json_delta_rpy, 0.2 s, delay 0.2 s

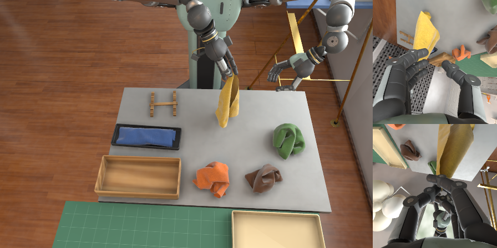R 558 81 1113, 29 49 -82, -95 4 -31, 0, tips 0 3 142, 23 -6 143, 0 16 150, -23 -3 143. L 554 264 1060, 12 -64 -76, 88 42 -22, 26, tips 0 23 145, 23 -21 147, 0 -21 146, -23 -21 146. Base. Camera 1269 -16 1870, -54 -6 -84, -5 100 -4

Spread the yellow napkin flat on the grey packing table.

{"right": {"position": {"x": -0.6, "y": 4.5, "z": 5.6}, "rotation": {"roll": -1.7, "pitch": -0.4, "yaw": 0.0}}, "left": {"position": {"x": -1.0, "y": 7.4, "z": -24.8}, "rotation": {"roll": -1.2, "pitch": -3.8, "yaw": -5.7}, "grip": 0.27, "thumb": {"thumb_x": 0.0, "thumb_y": 1.4, "thumb_z": 0.0}, "index": {"index_x": 0.0, "index_y": -2.2, "index_z": 0.0}, "middle": {"middle_x": 0.0, "middle_y": -1.3, "middle_z": 0.0}, "ring": {"ring_x": 0.0, "ring_y": -2.2, "ring_z": 0.0}}}
